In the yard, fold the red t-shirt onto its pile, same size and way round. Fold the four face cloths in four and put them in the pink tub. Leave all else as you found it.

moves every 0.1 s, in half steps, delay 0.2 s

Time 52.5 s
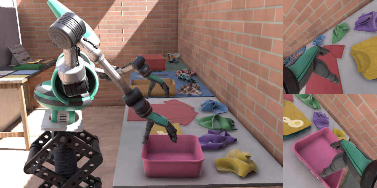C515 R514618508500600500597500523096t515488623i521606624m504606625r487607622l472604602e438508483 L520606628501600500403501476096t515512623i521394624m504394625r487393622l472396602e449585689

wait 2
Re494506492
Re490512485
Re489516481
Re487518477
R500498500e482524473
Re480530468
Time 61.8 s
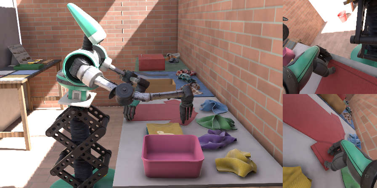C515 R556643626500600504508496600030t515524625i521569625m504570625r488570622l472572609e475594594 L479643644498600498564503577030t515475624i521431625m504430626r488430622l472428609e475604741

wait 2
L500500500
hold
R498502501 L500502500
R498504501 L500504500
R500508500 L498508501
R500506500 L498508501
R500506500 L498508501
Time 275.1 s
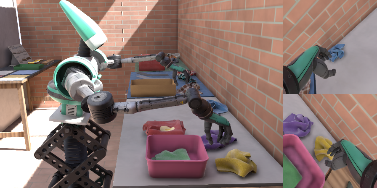C515 R569615495504600503592495539022t515528624i521566626m504565625r488566621l473568610e463577491 L563603693521598496404521517045t515483624i521423625m504423625r488423621l472421610e451572729

R521570506498490501500
R508564503
R502554499
R499544498
R500532500
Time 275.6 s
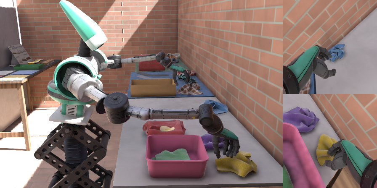C515 R576631497503600502587497550022t515528624i521565626m504565625r488566621l473568610e474582501 L563603693521598496404521517045t515483624i521423625m504423625r488423621l472421610e451572729

R499518503
hold
hold
hold
hold
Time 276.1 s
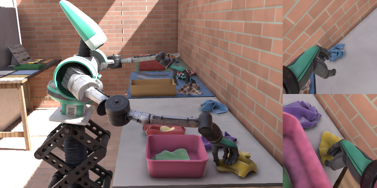C515 R576639497503600502587496550022t515528624i521565626m504565625r488566621l473568610e475585503 L563603693521598496404521517045t515483624i521423625m504423625r488423621l472421610e451572729

hold
R499498498
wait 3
R497500493503492496500
R493502486504484494500
R491506482505484496500
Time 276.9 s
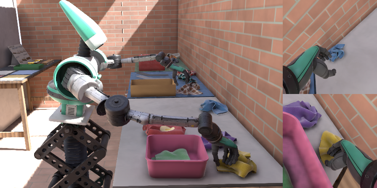C515 R576638497503600502586496550022t515528624i521565626m504565625r488566621l473568610e475584503 L563603693521598496404521517045t515483624i521423625m504423625r488423621l472421610e451572729

R494512487503490496500
R497516495
R497518499500498500500
R500510500
hold
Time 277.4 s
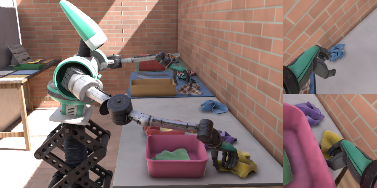C515 R575641494506600505581492558022t515528624i521565626m504565625r488566621l473568610e477584505 L563603693521598496404521517045t515483624i521423625m504423625r488423621l472421610e451572729

R500500500
hold
hold
R500502500
R500506500
R500508500
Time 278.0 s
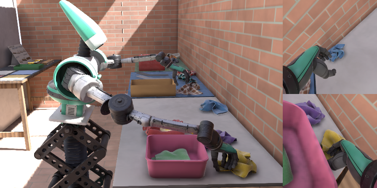C515 R575642494506600505581492558022t515528624i521565626m504565625r488566621l473568610e478584506 L563603693521598496404521517045t515483624i521423625m504423625r488423621l472421610e451572729

R500508500
R501508502
R501510502
Rm500501500
Ri500501500m500501501
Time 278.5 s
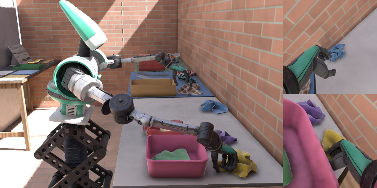C515 R575643494507600505581491558022t515528624i521565626m504565625r488566621l473568610e479585507 L562602693521598496404521517045t515483624i521423625m504423625r488423621l472421610e451572729

hold
Rm500501501
Rt500502500i500498500m500498500r500498500l500497500
Rt500505500i500496500m500495500r500496500l500495500
R499506498m500495500r500496500l500494500
Rt500504500i500496500m500495500r500496500l500494500
Rt500504500i500496500m500495500r500496500l500494500
Rt500504500i500496500m500495500r500496500l500494500
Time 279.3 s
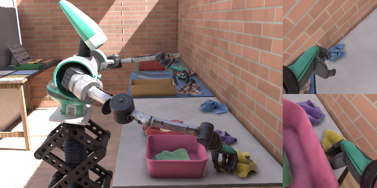C515 R575644494507600505581491558015t515532624i521562625m504561625r488562621l472563610e479584508 L562603693521598496404521517045t515483624i521423625m504423625r488423621l472421610e451572729

Rt499504500i500496500m500494500r500496500l500494500
Rt499504500i500495500m500494499r500496500l500494500
Rt500504500i500495500m500494499r500496500l500494500
Rt500505500i500495500m500494500r500495500l501495499
Rt500505500i500495500m500494500r500495500
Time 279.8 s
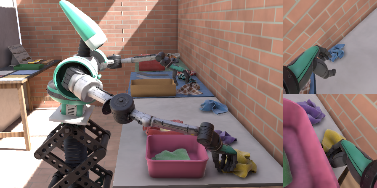C515 R575644494507600505581491558003t515537624i521556625m504555626r488556621l472554610e479584508 L563602693521598496404521517045t515483624i521423625m504423625r488423621l472421610e451572729

Rt500507499i500494499m500499499r500495500
Rt500508499i500494498r500495500
Rt500508499
Rt500510496i499496498m501495498
Rt502523489i498489495m501491497
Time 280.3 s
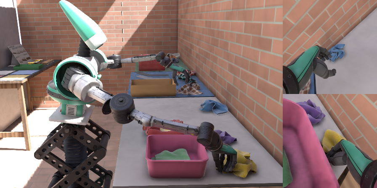C515 R575644494507600505581491558000t516540625i521549625m504553626r488549622l473549609e479584508 L563603693521598496404521517045t515483624i521423625m504423625r488423621l472421610e451572729

R499496498t504535480i497481491m501488494
R500486500t506536479i498479490m501488494
R500472500t507532481
R501460502
R504454503
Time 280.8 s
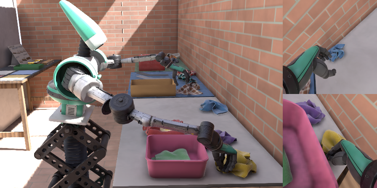C515 R575643494506600505581492558000t513548622i522549625m504549624r488547622l473549609e479584507 L563603693521598496404521517045t515483624i521423625m504423625r488423621l472421610e451572729

R504452505
R505452506e497478488
R504452505
R507452505501500497500t504516492i498488494m499495497r500504500l500504500
R506452508
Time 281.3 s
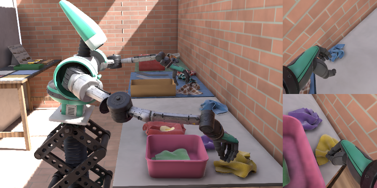C515 R576631495506600505581492558000t513549622i522550625m505550625r488547622l473549609e477581504 L563602693521598496404521517045t515483624i521423625m504423625r488423621l472421610e451572729

R506456508501500497500t504514494i498490495m500495498
R506462508503500496500t503511494i499491496m500497498
R506470508t502506497i500493498m500498499
R505478506t501499499i501497499m499500500
R504488503t501497500i501499500m500501501
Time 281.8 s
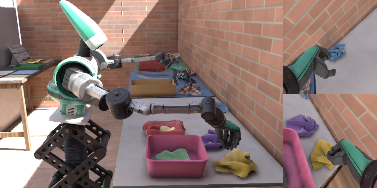C515 R578620497509599506581489558000t513548622i521552626m503550625r488551622l473553609e477577502 L563603693521598496404521517045t515483624i521423625m504423625r488423621l472421610e451572729

R501494502
Rt501498500
Rt500499500
R499500498
R496508495
